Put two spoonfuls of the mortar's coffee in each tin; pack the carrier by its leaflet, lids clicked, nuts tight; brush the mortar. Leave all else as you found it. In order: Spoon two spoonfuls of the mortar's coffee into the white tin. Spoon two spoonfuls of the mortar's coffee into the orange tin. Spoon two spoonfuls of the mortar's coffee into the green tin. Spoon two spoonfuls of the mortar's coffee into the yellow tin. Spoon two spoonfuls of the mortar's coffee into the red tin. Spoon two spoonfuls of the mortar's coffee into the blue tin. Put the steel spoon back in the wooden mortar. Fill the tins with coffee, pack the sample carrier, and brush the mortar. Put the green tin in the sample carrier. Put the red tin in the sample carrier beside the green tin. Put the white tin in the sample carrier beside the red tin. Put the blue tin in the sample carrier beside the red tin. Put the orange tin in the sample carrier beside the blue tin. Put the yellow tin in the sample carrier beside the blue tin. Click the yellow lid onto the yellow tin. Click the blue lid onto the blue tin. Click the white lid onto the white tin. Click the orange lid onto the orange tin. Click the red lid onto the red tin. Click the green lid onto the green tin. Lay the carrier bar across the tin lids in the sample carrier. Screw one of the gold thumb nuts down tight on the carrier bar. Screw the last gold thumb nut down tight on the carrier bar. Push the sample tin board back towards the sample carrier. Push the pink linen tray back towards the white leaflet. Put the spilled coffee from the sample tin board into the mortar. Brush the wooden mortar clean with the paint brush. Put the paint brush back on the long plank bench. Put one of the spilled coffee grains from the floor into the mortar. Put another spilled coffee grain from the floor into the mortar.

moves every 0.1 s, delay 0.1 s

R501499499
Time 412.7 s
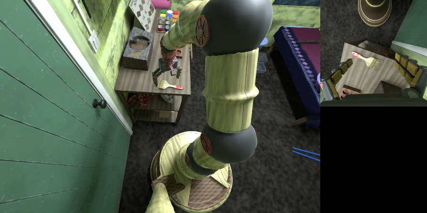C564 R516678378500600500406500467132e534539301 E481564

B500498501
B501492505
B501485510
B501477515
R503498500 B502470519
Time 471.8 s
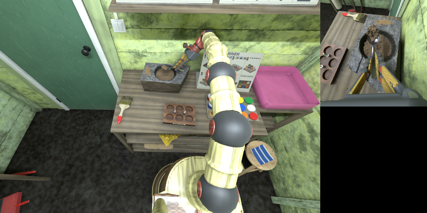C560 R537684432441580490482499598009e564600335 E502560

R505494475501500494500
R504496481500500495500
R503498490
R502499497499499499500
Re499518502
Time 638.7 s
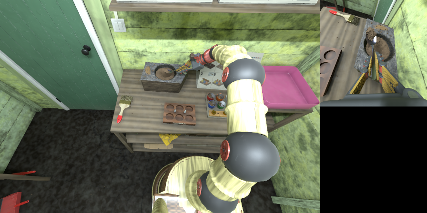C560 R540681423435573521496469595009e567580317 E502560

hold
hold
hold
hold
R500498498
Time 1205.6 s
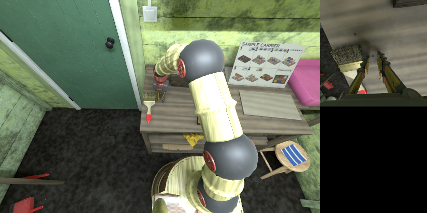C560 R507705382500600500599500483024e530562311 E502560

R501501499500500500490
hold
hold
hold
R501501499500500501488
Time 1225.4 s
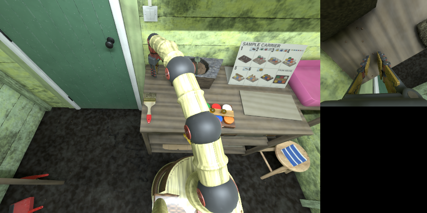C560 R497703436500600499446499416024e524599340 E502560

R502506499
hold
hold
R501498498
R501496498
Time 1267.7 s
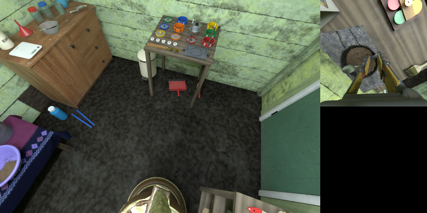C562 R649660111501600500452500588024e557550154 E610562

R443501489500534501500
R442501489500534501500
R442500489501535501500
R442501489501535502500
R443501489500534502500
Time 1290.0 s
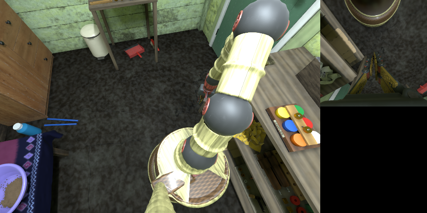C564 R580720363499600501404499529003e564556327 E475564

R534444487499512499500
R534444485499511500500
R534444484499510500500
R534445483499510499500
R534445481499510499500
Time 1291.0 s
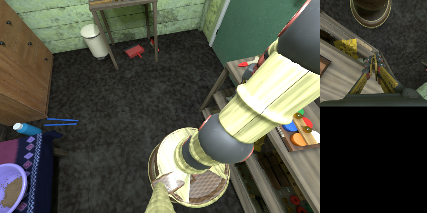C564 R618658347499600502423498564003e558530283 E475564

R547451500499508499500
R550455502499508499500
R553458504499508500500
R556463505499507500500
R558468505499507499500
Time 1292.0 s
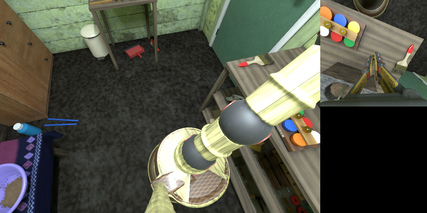C564 R678626351501600502443499582003e589541295 E475564

R565496501504506492500
R565497501505505491500
R565498501505505491500
R565498501505505491500
R565498501505504491500
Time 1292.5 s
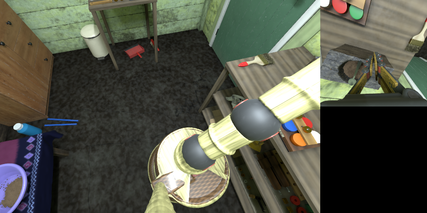C564 R713625352515598509451499587003e608556299 E475564

R561500501505504491500
R555502502504503491500
R540505502503502493500
R524507503503501495500
R511504502
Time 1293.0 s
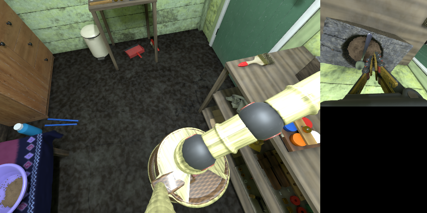C564 R737628354526596514455499589003e622573302 E475564

R503500500
hold
R499499499500500499500
hold
hold
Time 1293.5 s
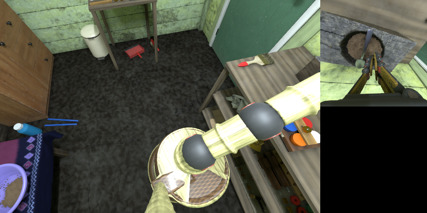C564 R738628354528595515455499589003e623573302 E475564

R499499499500500500521
hold
hold
hold
hold
hold
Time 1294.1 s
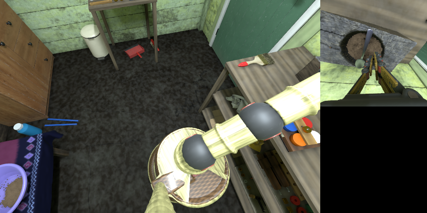C564 R738628354528595514455499589010e623573302 E475564

hold
hold
hold
hold
hold
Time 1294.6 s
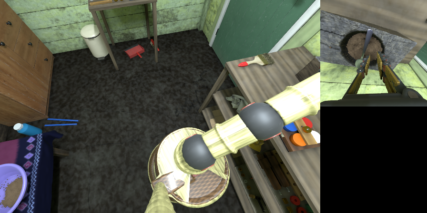C564 R738628354528595514455499589024e623573302 E475564

hold
R498498499
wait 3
R492494496
R484490494499500502500
R468488493498499504500
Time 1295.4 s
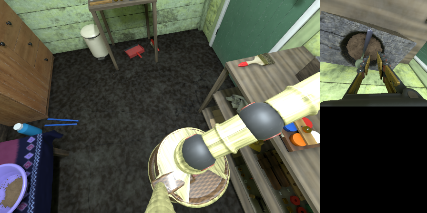C564 R737628354527595514455499589024e621571301 E475564

R453492494497498506500
R442494495496497507500
R436497495495496508500
R435499494495496509500
R435499494495496510500
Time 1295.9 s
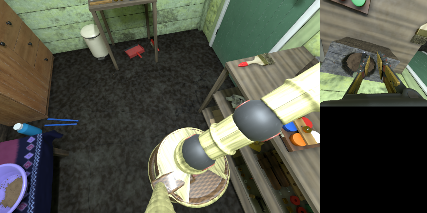C564 R709625351516598509450500587024e602550297 E475564

R435500493494496510500
R435500492494495509500
R435502491496495507500
R435504491497495505500
R436510489498495503500
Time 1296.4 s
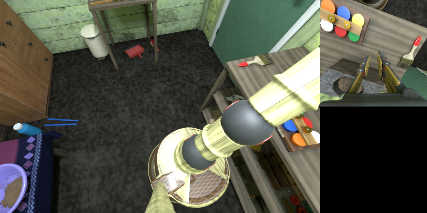C564 R677626348503600502444500583024e586540293 E475564

R437515489499495502500
R439522488500494502500
R442527488500494501500
R445532489500494501500
R448536490500494501500
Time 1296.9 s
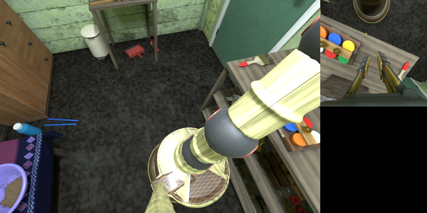C564 R641638342501600500435501576024e561530282 E475564

R452542492500493501500
R456547494500493501500
R461551498500493501500
R467554503500493501500
R472556509500493501500
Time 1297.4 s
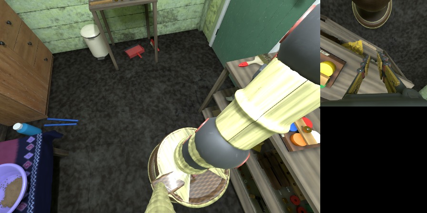C564 R617664341501600500425501567024e559532283 E475564

R476557514501493501500
R477557515501493500500
R478557515501493500500
R478558514501493500500
R480559512501494500500
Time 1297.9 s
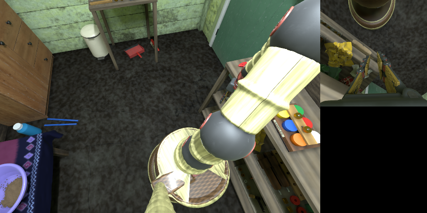C564 R604697348500600499417501556024e569543303 E475564

R482560511502495500500
R484561510502495500500
R486562508501495500500
R488562507501496500500
R491563505501497500500
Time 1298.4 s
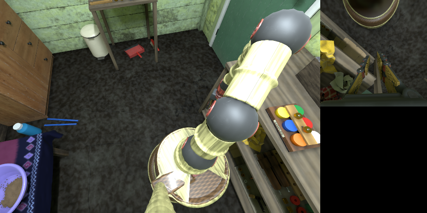C564 R595731354500600499412500548024e577566327 E475564

R494563504502498500500
R497564502
R499564501
R501564500501500499500e514562527
R501564501
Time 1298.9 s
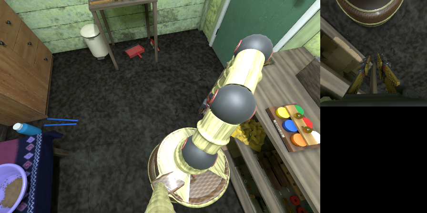C564 R592767355500600500411500546024e585597344 E475564

R501565501
R501564502
R502564502
R503564504
R505561509
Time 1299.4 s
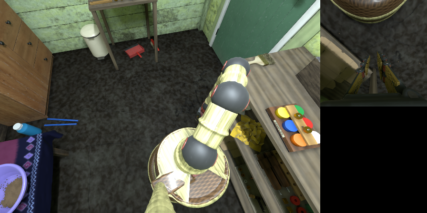C564 R592799355500600499411500546024e588626350 E475564

R507557513
R509556517
R511556521
R511553521e488565479
R510549520
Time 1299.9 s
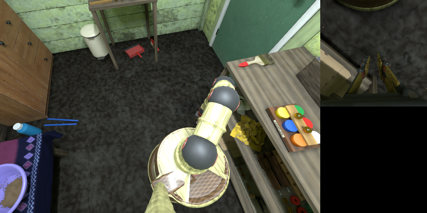C564 R596832362500600499411500546024e589659351 E475564

R508539514
R504526507
R502511504
hold
R501499500
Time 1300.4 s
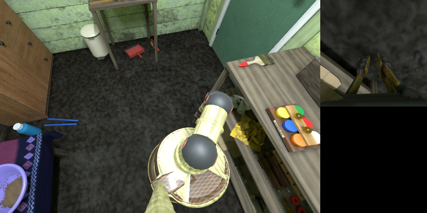C564 R599851368500600500411500546024e584681344 E475564

hold
hold
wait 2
R501498501
hold
R501498501
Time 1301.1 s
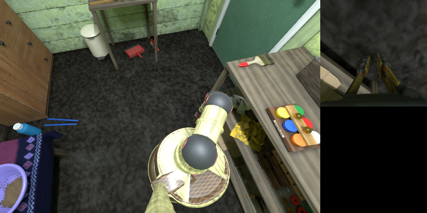C564 R599851369500600500411500546024e584681343 E475564

hold
hold
B501500500
B505500500
B511501500
B519502500
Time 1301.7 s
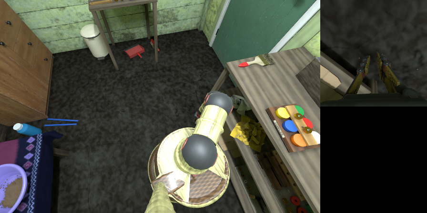C564 R599851369500600500411500546024e584682344 E475564

B526503500
B532503500
B537503500
B541504500
B545504500
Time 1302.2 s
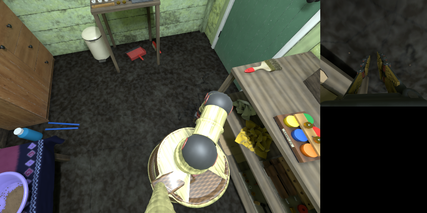C564 R599851369500600500411500546024e583682346 E475564

B548504500
B549505500
B548505500
B547504500
B545504500
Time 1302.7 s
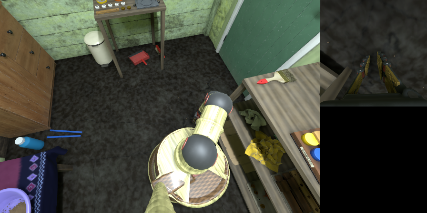C564 R600851369500600500411500546024e583681346 E475564

B542504500
B538503500
B532503500
B526503500
B519502500
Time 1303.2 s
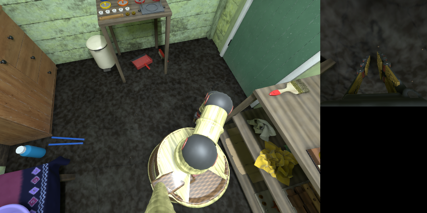C565 R600851368500600500411500546024e585681343 E475564

B512501500
hold
hold
hold
R498505496
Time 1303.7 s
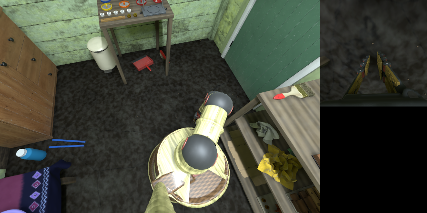C564 R600851369500600500411500546024e585681343 E475564

R496514492
R493527484
R492535481
R493531484
R498520494
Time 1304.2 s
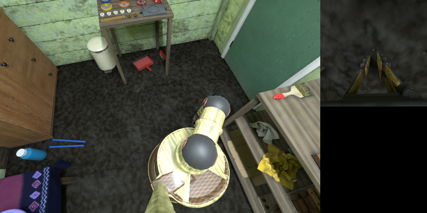C564 R597865362500600500411500546024e582696338 E475564

R500513500
R499511499
R500505499
hold
hold
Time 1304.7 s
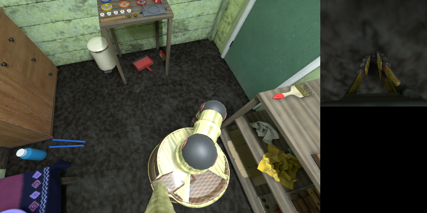C564 R597870362500600500411500546024e581701336 E475564

R500502499500500499490
R500502499500500499490
R500502499500500500490
hold
hold
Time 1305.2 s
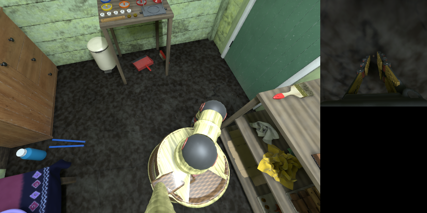C564 R597870362500600500411500546023e581701336 E475564

R500502499500500500490
R500501499500500500492
hold
hold
hold
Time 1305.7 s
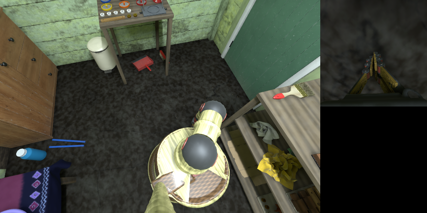C564 R597871362500600500411500546002e581701335 E475564

R500496500
R500490500
R498479503501499499500
R494468507500498500500
R484469518500495500500
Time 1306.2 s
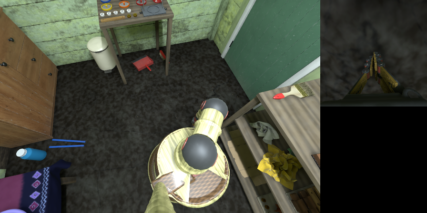C564 R596865362501600501411500545002e581697337 E475564

R470482531500490500500
R459494538499487501500
R454497539499487501500
R452497538500487501500
R450498534501487501500
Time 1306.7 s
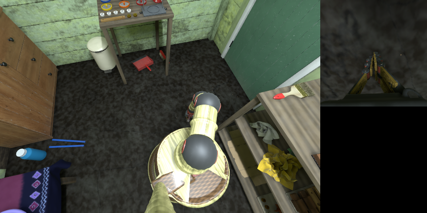C564 R575859382501600499403501524002e564690349 E475564

R452498531501488501500
R456498525500490501500
R465498519501492501500
R476498511501495501500
R487498505
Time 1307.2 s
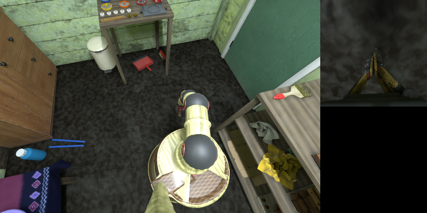C565 R554858394500600500400500507002e549693352 E475564

hold
hold
R500498500500499500500
R500498500
hold
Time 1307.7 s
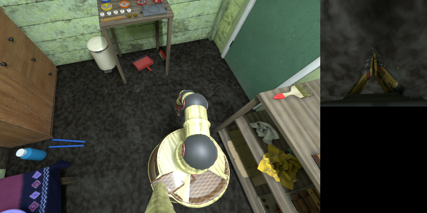C564 R553858394500600500400500506002e549693353 E475564

hold
R499506499
R498515498
R498521497
R498522499
R498518499
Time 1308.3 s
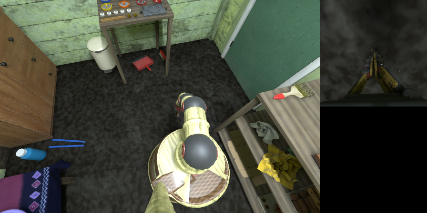C564 R553866394500600499400500506002e548705347 E475564

R499512499
R500504501
hold
R500500500
R500500499
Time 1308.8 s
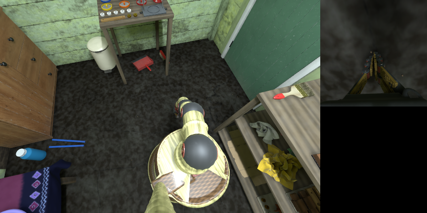C564 R552871394500600500400500506002e547709345 E475564

R500500499500500500526
hold
hold
hold
hold
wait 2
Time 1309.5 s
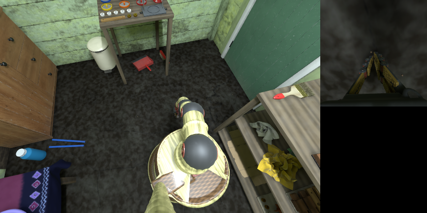C564 R552871394500600500400500506021e547709345 E475564

hold
R500500499
R500498499
R500495499
R501495494
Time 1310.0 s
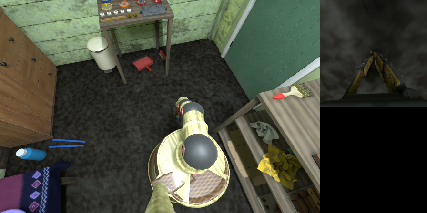C564 R552870394500600500400500506026e547708345 E475564

R503496488
R502500489
R501503496
hold
hold
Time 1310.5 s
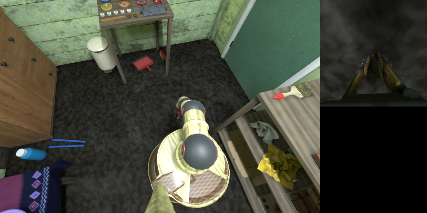C564 R553870391500600500400500506028e548707346 E475564

R500499498
R500496498500502500500
R500496498500508500500
R500497500501513500500
R500500500500510500500
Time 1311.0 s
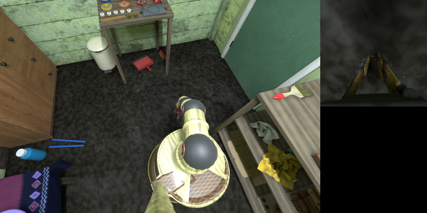C564 R553870390500600500401500514028e548705346 E475564

R500502500
hold
hold
R500501499501500500490
R500501499501500500490
